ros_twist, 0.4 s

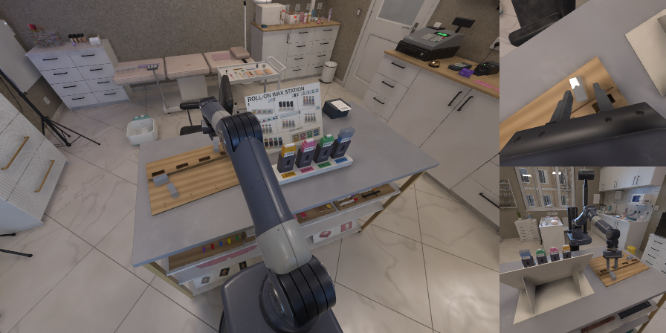R 776 47 974, 33 -8 -94, -20 -98 1, 41. Base. Head -18 48. Camera 17 129 1575, 64 -21 -74, -32 -95 0

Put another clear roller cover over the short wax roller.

twist: {linear: {x: 0.018, y: 0.031, z: -0.072}, angular: {x: 0.01, y: -0.01, z: 0.08}}
gripper: {position: 0.041}
cmd_vel: {linear: {x: 0.000, y: 0.000}, angular: {z: 0.000}}
head: {pan: 0.00, tilt: 0.00}
